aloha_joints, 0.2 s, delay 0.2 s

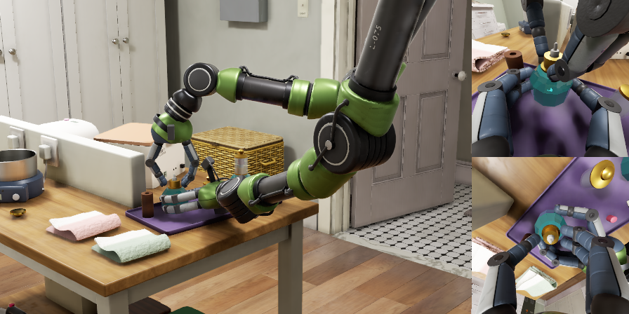R joints -12 20 80 9 -61 166, 645 -92 79, 0 -1 -100, -92 -40 0, 31, tips 0 -24 145, 12 23 146, -12 23 146. L joints -30 13 53 122 -24 -29, 642 -94 33, 96 -16 -24, -17 -99 0, 55, tips 0 37 145, 12 -35 147, -12 -35 146. Torso joints 573. Base. Camera -58 1262 532, 37 -89 -26, -93 -37 -1
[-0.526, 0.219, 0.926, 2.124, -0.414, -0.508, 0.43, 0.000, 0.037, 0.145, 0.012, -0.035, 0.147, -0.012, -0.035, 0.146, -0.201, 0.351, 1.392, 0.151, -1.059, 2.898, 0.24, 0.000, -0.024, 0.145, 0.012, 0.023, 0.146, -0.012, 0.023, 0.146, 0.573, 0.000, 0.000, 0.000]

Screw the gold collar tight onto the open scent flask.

[-0.526, 0.219, 0.927, 2.123, -0.414, -0.507, 0.32, 0.000, 0.019, 0.142, 0.012, -0.020, 0.144, -0.012, -0.019, 0.144, -0.115, 0.454, 1.234, 0.624, -1.376, 2.006, 0.03, 0.000, -0.006, 0.139, 0.012, 0.009, 0.142, -0.012, 0.009, 0.143, 0.573, 0.000, 0.000, 0.000]
